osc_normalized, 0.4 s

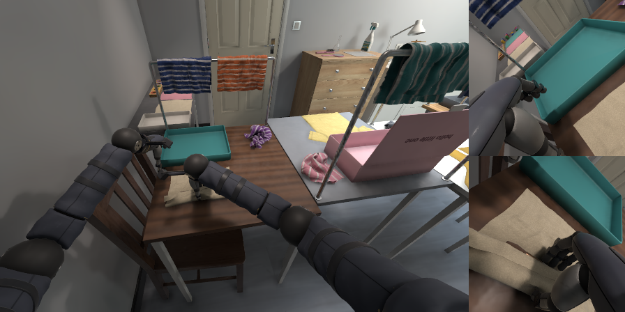R 613 54 800, -10 0 -100, 99 6 -10, 46, tips 15 16 124, 21 77 125, 4 77 125, -13 78 122, -28 79 110. L 726 177 896, 18 -3 -98, -97 16 -18, 96, tips 15 13 123, 21 -106 124, 4 -107 125, -13 -107 122, -28 -105 102. Base. Head -9 40. Camera 134 -13 1360, 76 -12 -64, -16 -99 0

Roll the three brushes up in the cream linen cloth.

[0.000, 0.000, 0.000, 0.000, 0.000, 0.000, 0.08, 0.000, 0.000, 0.000, 0.000, 0.000, 0.000, -0.006, 0.006, 0.000, 0.000, 0.000, 0.000, 0.000, 0.000, 0.000, 0.000, 0.000, 0.000, 0.000, 0.000, 0.000, -1.00, 0.000, 0.000, 0.000, 0.000, 0.000, 0.000, 0.000, 0.000, 0.000, 0.000, 0.000, 0.000, 0.000, 0.000, 0.000, 0.000, 0.000, 0.000, 0.000, 0.000]
